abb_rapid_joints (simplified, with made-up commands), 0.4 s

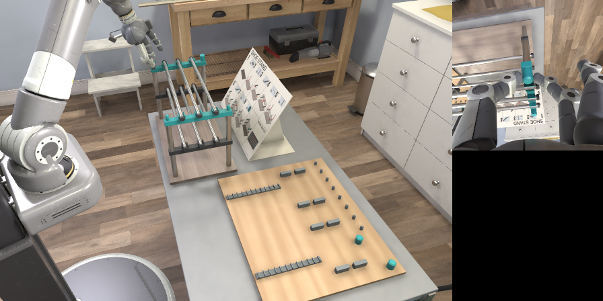R joints -20 36 38 86 -65 75 -10, 562 405 289, 30 -10 -95, 50 86 7, 16, tips 0 -21 176, 30 95 176, 0 19 178, -30 95 176. Torso joints 722. Base. Camera 49 -799 900, 45 62 -64, 81 -59 -1
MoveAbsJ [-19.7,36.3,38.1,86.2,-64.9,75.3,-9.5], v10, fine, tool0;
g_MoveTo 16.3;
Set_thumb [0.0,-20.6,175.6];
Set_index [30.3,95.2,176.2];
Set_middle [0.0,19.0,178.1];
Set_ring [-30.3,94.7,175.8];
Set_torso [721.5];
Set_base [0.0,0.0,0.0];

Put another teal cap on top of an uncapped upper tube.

MoveAbsJ [-19.7,36.3,38.1,86.0,-64.9,75.5,-9.7], v10, fine, tool0;
g_MoveTo 27.3;
Set_thumb [0.0,-26.6,175.8];
Set_index [30.3,103.2,172.2];
Set_middle [0.0,25.4,178.3];
Set_ring [-30.3,103.7,171.8];
Set_base [-0.1,0.0,0.0];
